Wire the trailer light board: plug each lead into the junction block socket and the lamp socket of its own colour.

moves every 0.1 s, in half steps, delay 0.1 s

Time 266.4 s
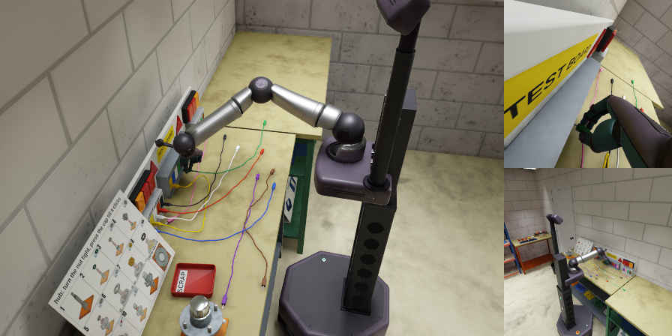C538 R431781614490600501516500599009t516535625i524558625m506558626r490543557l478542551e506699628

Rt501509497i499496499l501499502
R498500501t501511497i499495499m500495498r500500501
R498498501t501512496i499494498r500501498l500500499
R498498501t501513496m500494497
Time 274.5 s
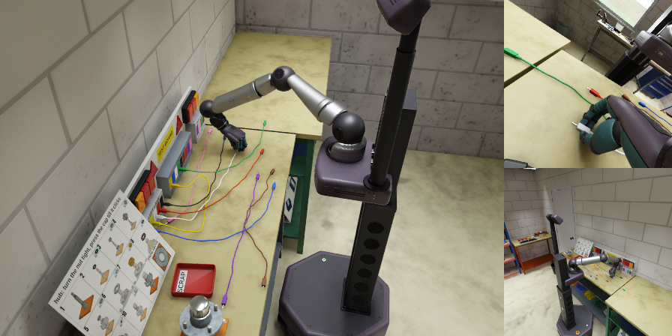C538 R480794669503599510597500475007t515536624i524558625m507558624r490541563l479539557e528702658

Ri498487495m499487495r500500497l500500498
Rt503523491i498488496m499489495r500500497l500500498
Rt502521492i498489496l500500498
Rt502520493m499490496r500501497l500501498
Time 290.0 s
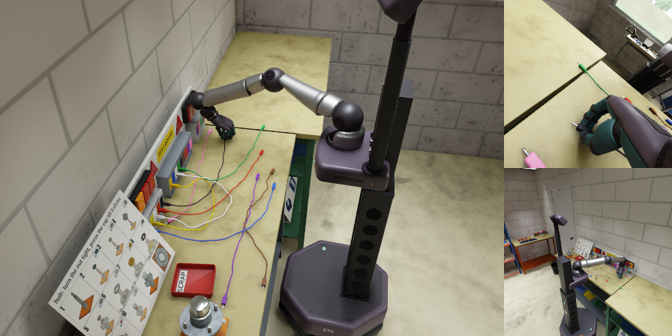C538 R465794691495599510600504502008t515535624i524558625m506558624r490542557l478541551e519708667

R503476498i498488495
R504450488503494501500t504524490i497487495m500489495
R502420474506484501500
R494404449510468500500
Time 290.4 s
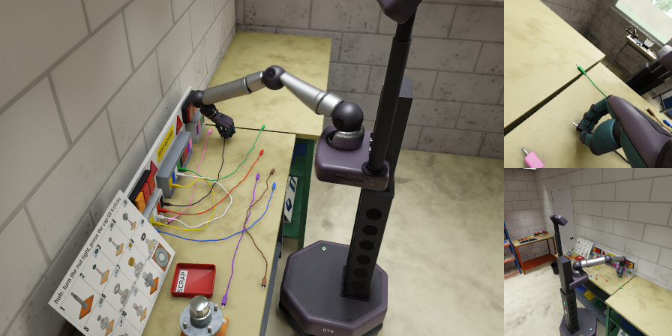C538 R465789690495599511600504504007t515536623i523558625m505558624r490543556l478542551e520706668

R482402425513450501500
R471422398516438501500t505535482i497480491m499484491
R466452380517432503500t506539477i496478489m499481489
R465478369517430503500t506541476i495477489m501480489
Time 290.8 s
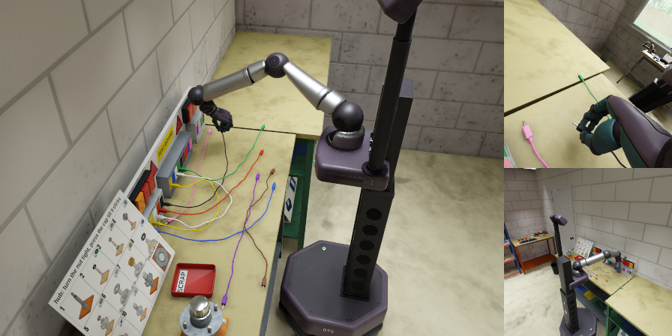C538 R460774675490598517593504536006t515536623i526557625m503557624r490543556l478542551e521688663

R467496365516432506500
R467504365515432507500i492480490
R469508363514432510500
R469508363512432511500
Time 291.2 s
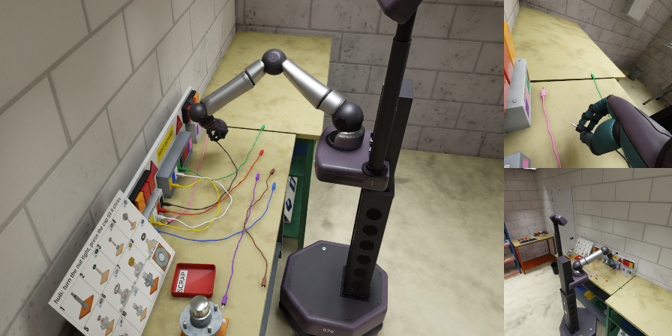C538 R454774654479596519573502569006t514536624i528555624m505558625r490543556l478542551e517682653

R470510365514430513500
R467510367512432514500
R465514371510432515500t507541476i491480490m500478487
R458522393506442513500t506536481i491483493m501481490
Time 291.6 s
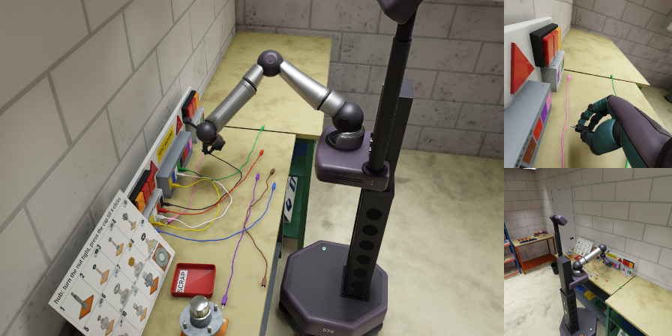C538 R449776634467593516545500589004t514537623i529555624m504559625r490543556l478542551e514680645

R450536428504458509500t505531486i493485494m501484492
R449540465502476506500i496483493m501484492
R459536490
R474524501499496503500t504535482i494481491m499481490
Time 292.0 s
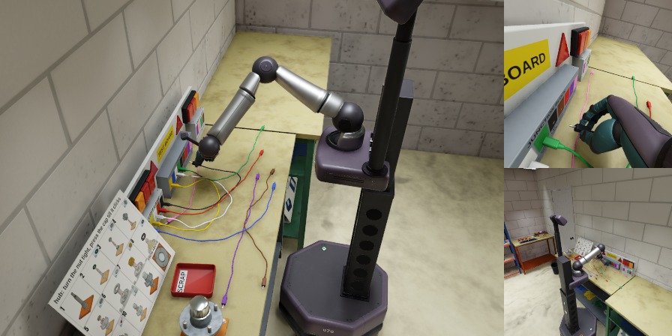C538 R440781622460591510523500597006t515537624i526556626m506559625r490543556l478542551e510683638

Rt504531485i494483493m499483492
hold
Rt503530485i500479491m504487493
hold
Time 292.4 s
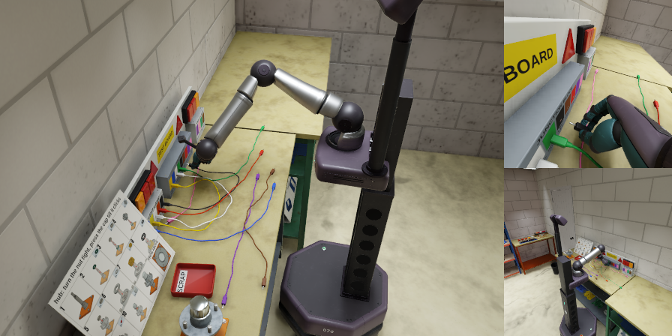C538 R438783622459591510522500597006t517537624i523558626m506558625r490543556l478542551e508686637

hold
R498494501496498488500e498510508
R492492503493496473500t500531485m499485492
R483488504490494458500
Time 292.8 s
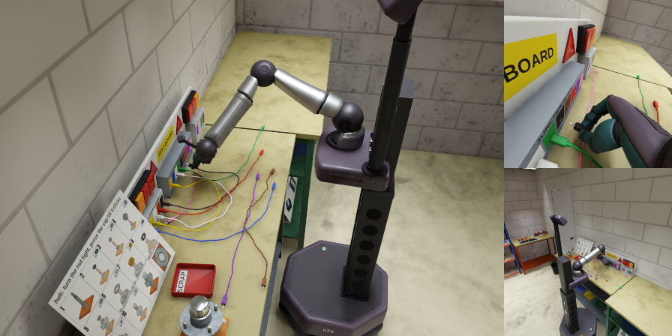C538 R437783622464593508522500598006t517537624i521558626m506558625r490543556l478542551e508687638

R476486507489492449500
R475488505491494455500t498531485
R479490505494496467500
R485494503497498482500
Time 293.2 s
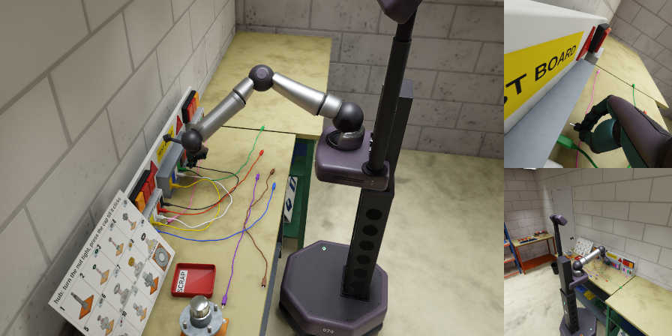C538 R434782623486599503519500598006t516537624i521558626m506558625r490543556l478542551e506690636

R489496502i500481492
hold
R495498503i498484494
Rt507532485i494484493m498482491
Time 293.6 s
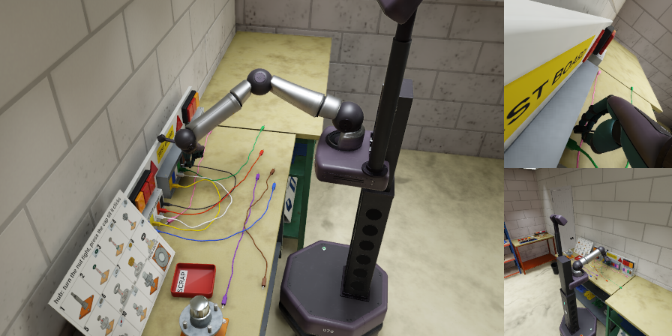C538 R433781623491600502518500598003t510538623i527554625m508559626r490543556l478542551e504693634

hold
R499498503
R497498502t511522490i493487495m496487494
R495498503t512519491m496486493
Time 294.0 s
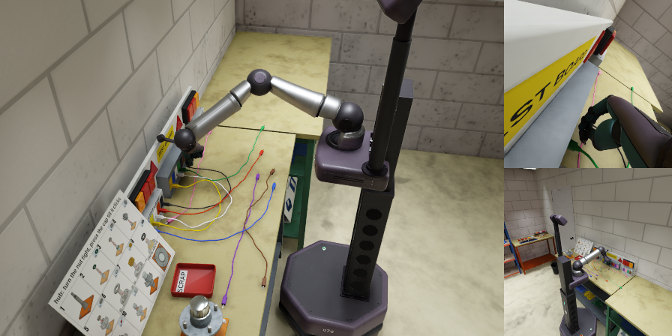C538 R432781623491600502518499598000t506549619i525547623m510555625r490543556l478542551e504693634

R494498502t512520490i496491496m496484492
R497498502t513522489i497489495m495483491
Rt514522489
Rt514522489m501480489
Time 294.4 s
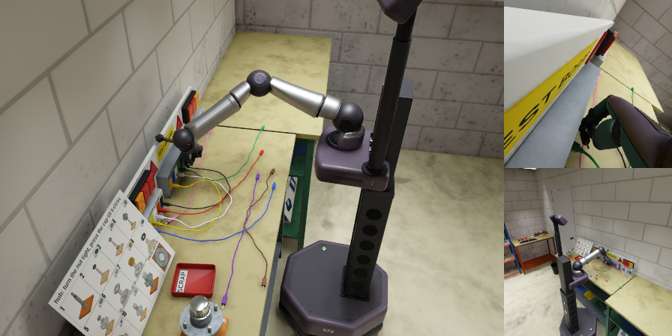C538 R431781623491600502518499598000t508552619i521538620m507557627r490543556l478542551e504694633

Rt511521488m498479488
Rt511522487m496478487r500500501
Rt511523486i499498499m496477487l500500501
hold
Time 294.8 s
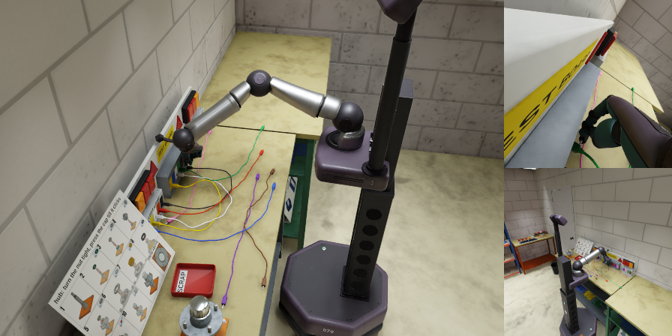C538 R431781623491600502518499598000t509553619i520538619m508558627r490543556l478542551e504694633

Rt511524485i499497498m496476486
R506494501t510518490i500501500m497480489r500499501l501499501
R510486500501500504500t508498499i503513504m498494495r500498503
R523474499501500509500t506479504i503519505m499506499r500498507l501497504
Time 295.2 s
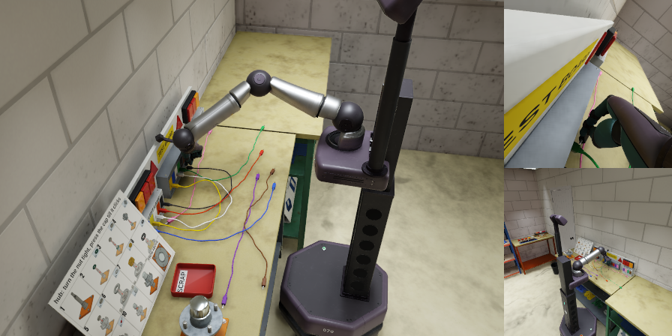C538 R431781623491600502518499598000t508553619i520539620m506558627r490542558l478541552e504694633

R535462495502500513500t505474505i504522505m500509500l500498506
R550456495501500516500t504477505i503518504m500508501l500499505
R560458492503500518500t502489502i501510501m500504500r500500502
R563466493504500517500r500500502l501500502
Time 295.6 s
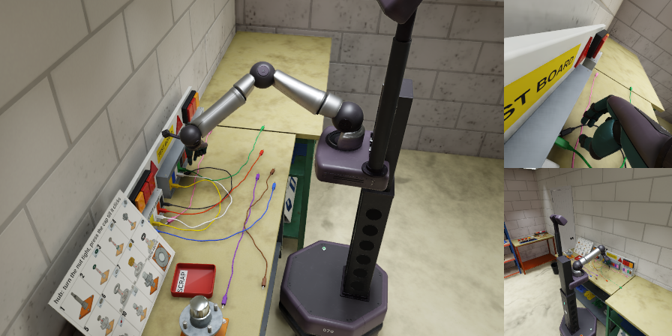C538 R437775622482598503518500598023t515528623i525564625m506566627r490540564l478539558e509684638

R559474491503500515500t500500501m500500499
R547480494502500511500
R534486496500500507500t500501500m500499500
Rt500501500
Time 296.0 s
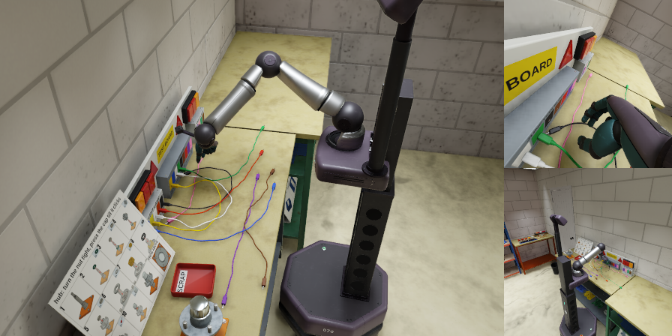C538 R445771621475597505518499598023t515528624i524566625m506566626r490540566l479538560e513677640

R510496500
Rm500500499
hold
R503498501
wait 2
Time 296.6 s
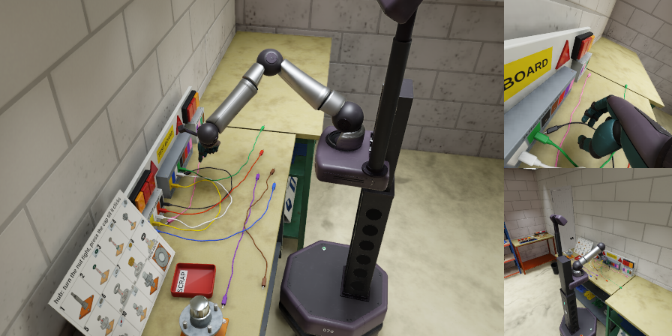C538 R446771621475597505518500598023t515528624i524566625m506566625r490540566l479538560e514676641

R504502512499492496500t500504500i500496500m500496500
R507506527499484488500
R512518550500466478500t500501500i499500500m500501500
R515530565498454470500t501508498i499497499m500497499r500500499l500501499
R514544563499448467500t500499500i499500500m501500500r500499500l500501500
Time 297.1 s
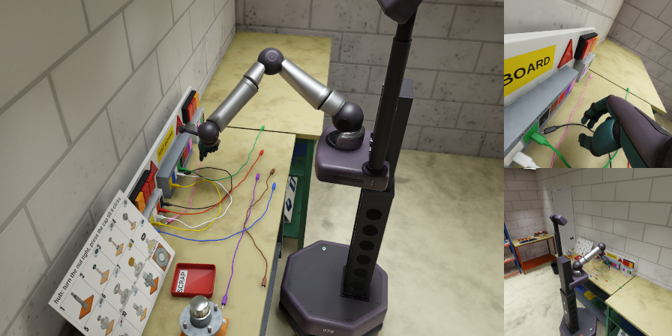C538 R447772624480598503510499599017t515531624i524563625m506563625r490540566l479538560e515676643

R511552551500452468500t500508498i500496499m500495499r500500499l500501499
R507548534501464477500t501516495i499492498m500492497r500500497l500500497
R506536523503478486500t502521492i499489497m499490496
R505520511t499492502i501504501m500503501r500500502l500500502
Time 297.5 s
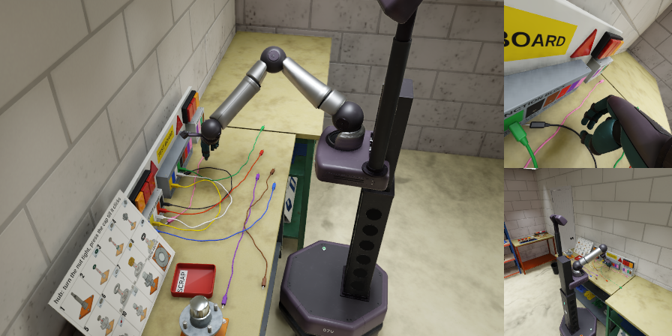C538 R449780633498600499481500598000t516545621i523556623m506556623r490540564l479539557e517679650

R503508505i501505502m500506503r500500502l500500502
Rt499487504r500500502
Rr500500501l500500501
hold
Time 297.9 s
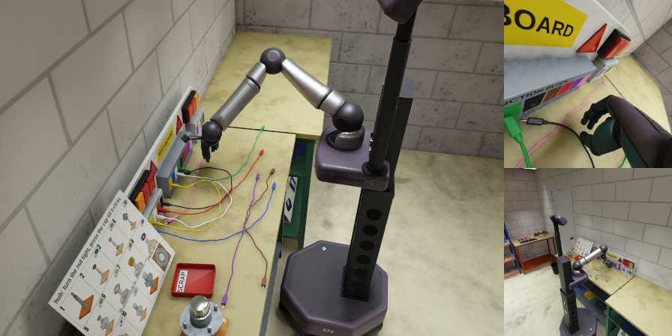C538 R450782634500600500479500598011t515534624i524561625m506560625r490540565l478539559e517680650

hold
R497506499500496500500
R493514500500494500500
R483530500500490500500
R478540500500488500500
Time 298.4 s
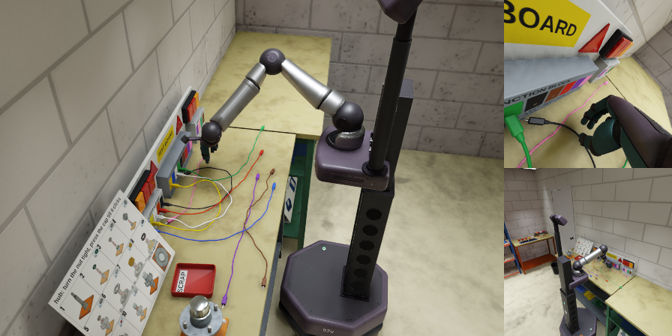C538 R449784634500600500477500597014t515532624i524561625m506561625r490540566l478539560e516680650

R478546500
R486542500
R493532500
R498522501
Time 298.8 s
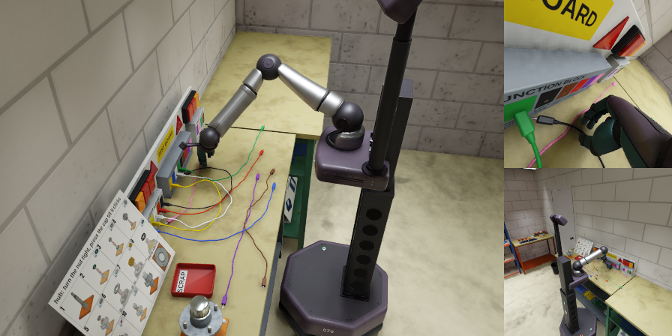C538 R445792634500600500472500596014t515532624i524561625m506561625r490540566l478539560e513687649

R501512502
R501506502t500505500i500495500m500496500
R503504501
R502502499500498500500t500505500i500495500m500495500
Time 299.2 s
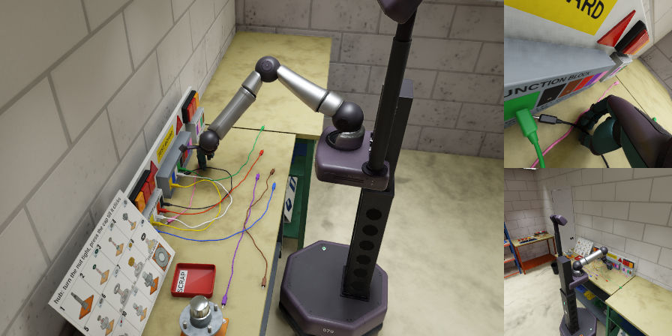C538 R445793634500600500472500596009t515535624i524558626m506559625r490540566l478539560e512688649

R503502501t500504500i500495500m500496500
Rt500504500i500495500m500495500
Rt500505500i500494500m500495500
Rt500506500i500494499m500495500
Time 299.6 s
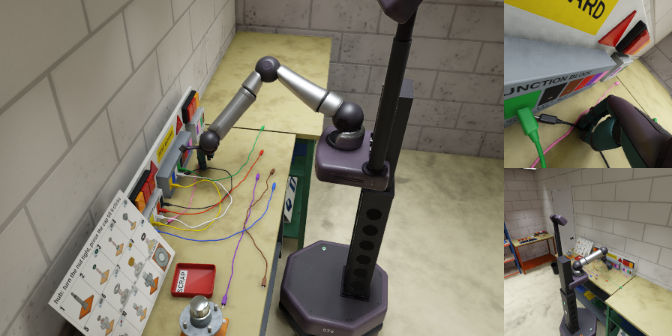C538 R445793634500600500471500596000t515538625i524553626m506553625r490540566l478539560e512688649

Rt500507500i499495499m500495500
Rt500508499m500495500
Rt501513495i498494498m500495497
Rt503533486i495485493m498485491r500500497l501500498
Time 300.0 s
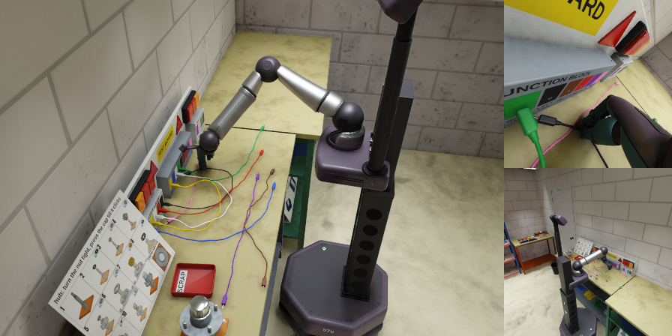C538 R445793634500600500471500596000t515540626i524550626m507549626r490540566l478539560e512688649

Rt506548474i492478489m497478486
Rt507551469i492477487m496476484r500500497l501500497
R503502501r500500497
Rr500500497l501500498
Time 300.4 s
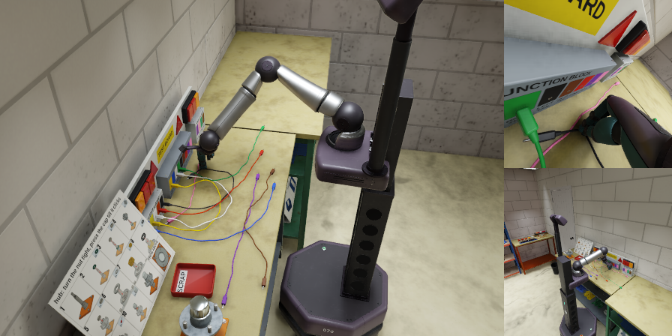C538 R445793634500600500471500596000t514545625i523546624m506548626r490540562l479539557e512688649

Rr500500497l501500498
Rr500500497l500500498
Rl500500498
Rr500501497l500500498
R506496501l500501498
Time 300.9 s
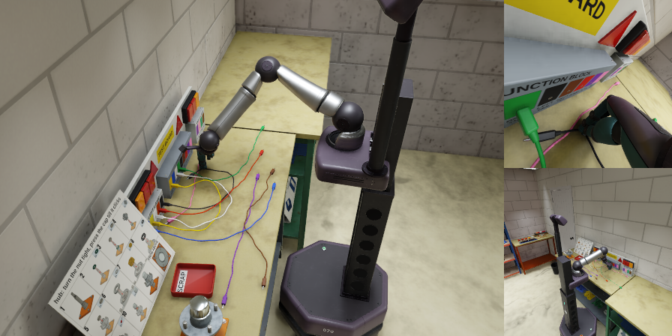C538 R445793634500600500471500596000t514546625i523546624m506548626r490540559l479539554e512688649

R507490500
R510482500r499501499l500501499
R513476498t507544471l500501499e510490510
R512478499r500502499e508490509
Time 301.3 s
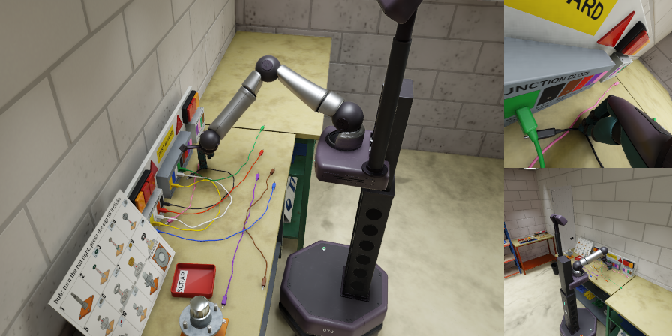C538 R445793634500600500471500596000t515547624i524546624m506548626r490541557l479540552e513687649

Rl500501499
hold
hold
hold
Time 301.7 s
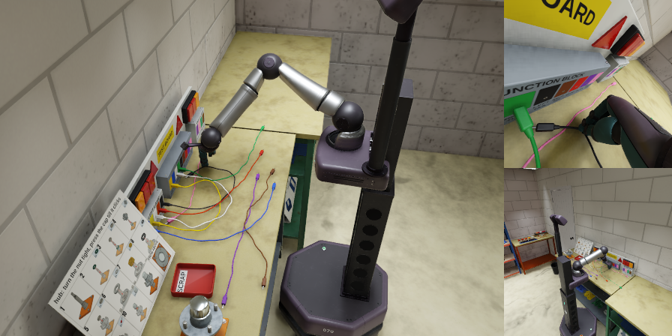C538 R447790634500600500471500596000t515548624i524546624m506548626r490543556l478542551e514685650

hold
hold
hold
R509492506
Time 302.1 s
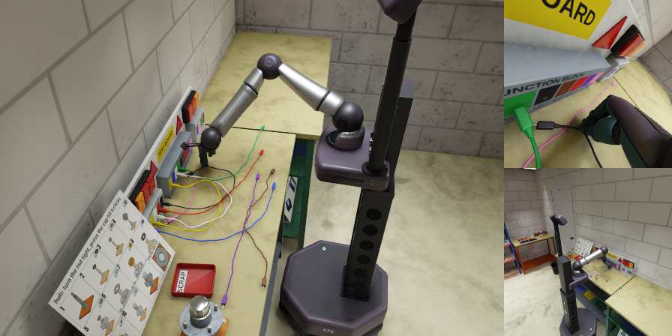C538 R447790634500600500471500596000t515548624i524546624m506548626r490543556l478542551e514685650

R516488513500502500500
R533482526500510500500
R548480538498520501500
R562484547500536500500
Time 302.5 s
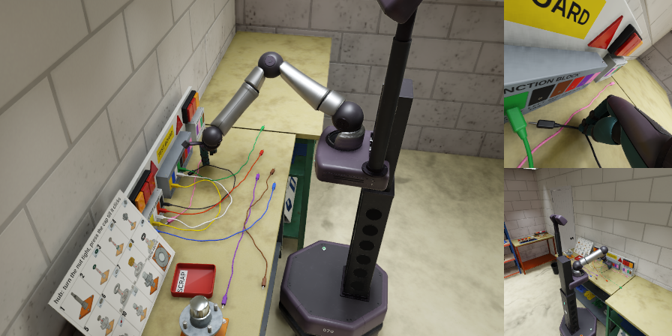C538 R449788636500600500474500597000t515548624i524546624m506548626r490543556l478542551e517682653

R569490554500550500500
R570496556500560500500
R570498556500564500500
R572500555500566500500
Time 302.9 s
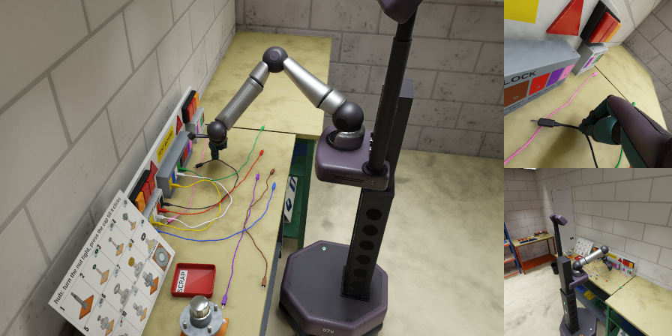C538 R460787644500600500501500600000t515548624i524546624m506548626r490543556l478542551e520680656

R572500555500566500500
R568506553500562500500
R564514551500556500500
R553526541499540498500
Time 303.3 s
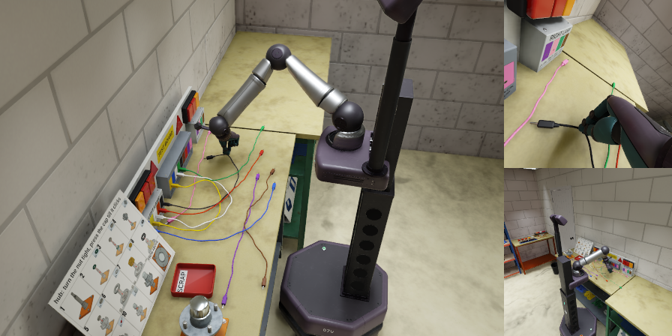C538 R470787652499600500533500595000t515548624i524546624m506548626r490543556l478542551e523680660

R540532530499524498500
R525530519
R515522511
hold
